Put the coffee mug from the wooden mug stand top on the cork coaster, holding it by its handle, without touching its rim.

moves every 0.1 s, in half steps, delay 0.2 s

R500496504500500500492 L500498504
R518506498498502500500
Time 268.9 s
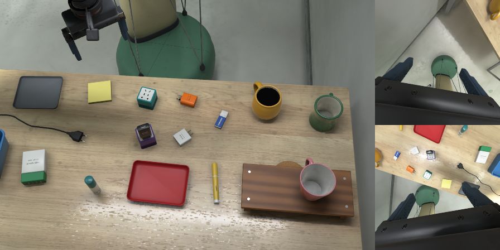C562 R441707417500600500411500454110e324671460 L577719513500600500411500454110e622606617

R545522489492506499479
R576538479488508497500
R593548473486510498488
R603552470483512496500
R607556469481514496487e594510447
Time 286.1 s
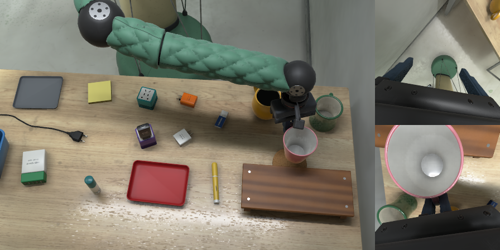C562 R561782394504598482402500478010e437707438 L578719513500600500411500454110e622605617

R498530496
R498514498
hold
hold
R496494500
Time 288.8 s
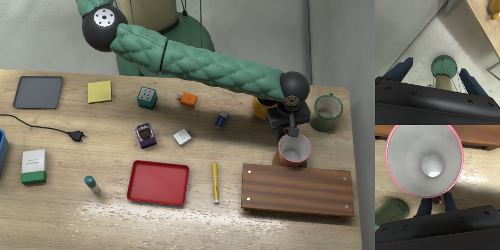C562 R560795394504598483402500478024e438713439 L578719513500600500411500454110e622605617

R495440511500500500503
R494416515
R493404513500500500512
R495402509
R497404506500500500511
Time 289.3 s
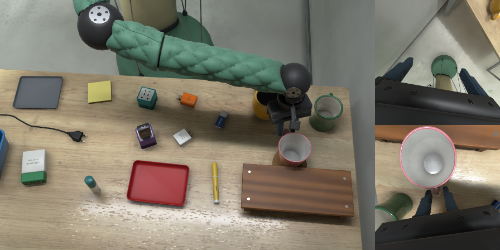C562 R559785396504598483402500478027e436708438 L578720513500600500411500454110e622605617

R496420504
R498440502
R498466500
R496486500
hold
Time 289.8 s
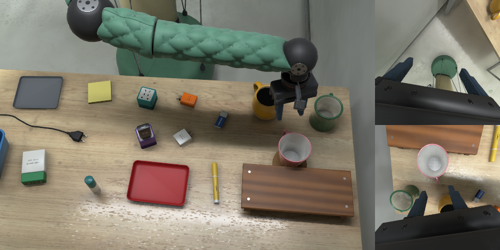C562 R559764397504598483402500478050e433697436 L578720513500600500411500454110e622605617

hold
hold
hold
hold
hold
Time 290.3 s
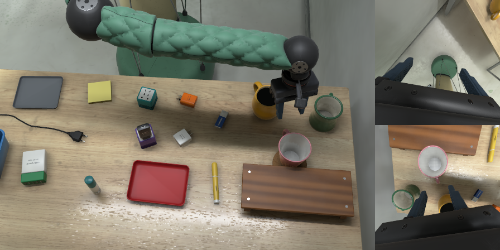C562 R559763397504598483402500478050e433697436 L578720513500600500411500454110e622605617

hold
hold
hold
hold
hold
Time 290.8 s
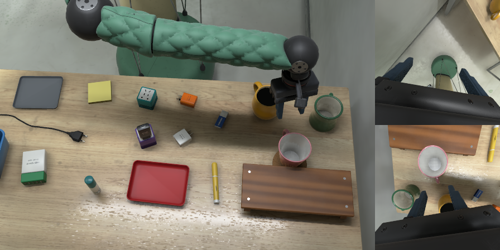C562 R559763397504598483402500478050e433697436 L578719513500600500411500454110e622605617

done
